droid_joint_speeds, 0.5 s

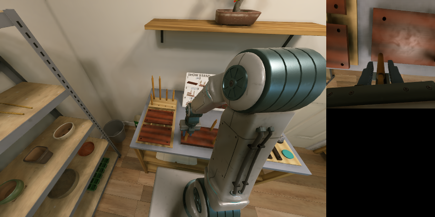R joints -13 13 -1 138 1 29 1, 378 66 110, 0 0 -100, 17 -98 0, 32. Torso joints 528. Base. Camera 3 162 720, 68 10 -73, 15 -99 0

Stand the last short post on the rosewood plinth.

[-0.05, -0.14, 0.06, -0.40, 0.02, 0.54, 0.00, 0.71, 0.000, 0.000, 0.000, 0.000]
